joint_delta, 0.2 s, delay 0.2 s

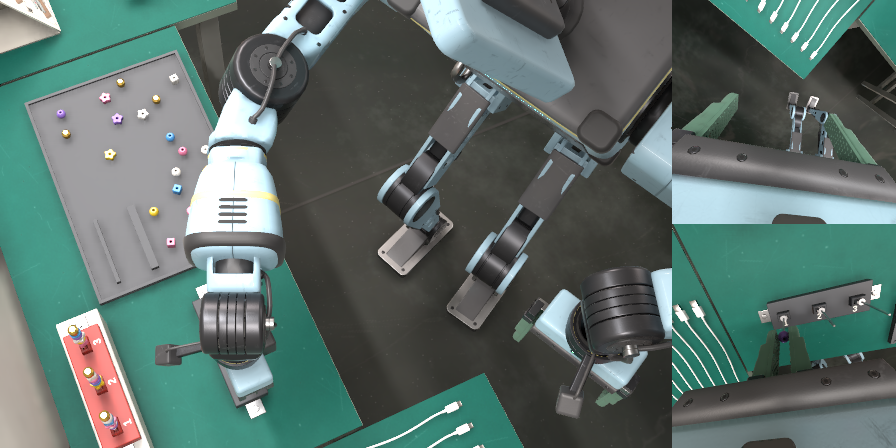R joints 129 -2 -106 40 -73 86 -114, 655 -31 900, 0 0 -100, -42 -91 0, 14. L joints 7 132 40 115 128 -81 45, 426 284 1056, 0 0 -100, 0 -100 0, 110. Torso joints 352. Base. Camera 833 216 2099, -32 -22 -92, -64 76 4

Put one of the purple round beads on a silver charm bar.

R468499492500485470502497 B500500500
